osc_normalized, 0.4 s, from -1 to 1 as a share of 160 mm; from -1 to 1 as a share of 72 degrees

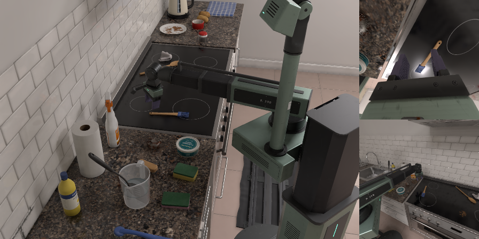R 605 333 132, 11 4 -99, 99 -2 11, 52. Base. Camera -799 1140 1206, 67 -46 -59, -57 -82 -1

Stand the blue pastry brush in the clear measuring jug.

[0.360, -0.213, -0.007, 0.003, 0.080, -0.427, -0.10, 0.000, 0.000, 0.000]
